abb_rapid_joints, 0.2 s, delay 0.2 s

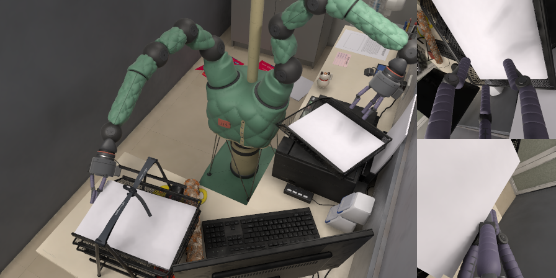R joints 5 38 40 38 40 10 -153, 867 -190 911, 83 23 -50, 51 5 86, 2. L joints 78 -39 50 77 22 87 -18, 189 506 1059, 39 -32 -87, -80 35 -48, 54. Torso joints 111. Camera 1233 501 1948, -57 -35 -75, -48 87 -4
T_ROB_R: MoveAbsJ [5.0,37.9,39.6,38.1,40.4,10.3,-152.8], vmax, fine, tool0;
T_ROB_R: g_MoveTo 1.8;
T_ROB_L: MoveAbsJ [78.0,-39.3,50.2,77.1,22.4,87.2,-17.6], vmax, fine, tool0;
T_ROB_L: g_MoveTo 53.7;
Set_torso [111.4];

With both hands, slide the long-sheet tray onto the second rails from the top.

T_ROB_R: MoveAbsJ [5.0,38.0,39.6,38.1,40.4,10.3,-152.9], vmax, fine, tool0;
T_ROB_R: g_MoveTo 0.0;
T_ROB_L: MoveAbsJ [87.6,-36.6,54.3,74.0,19.2,87.8,-29.5], vmax, fine, tool0;
